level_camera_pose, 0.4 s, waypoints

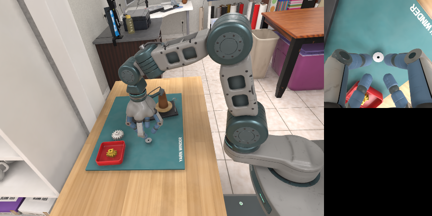R -119 522 523, 0 100 0, -11 0 -99, 37, tips 0 -28 157, 29 0 157, 0 28 157, -29 0 158. Base. Camera 607, -7 62 78, 99 10 0
R470631381500600500489500401037t500500500i500500500m500500500r500500500 B500500500

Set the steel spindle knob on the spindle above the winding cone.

R470645381500600500480500402037r500500499
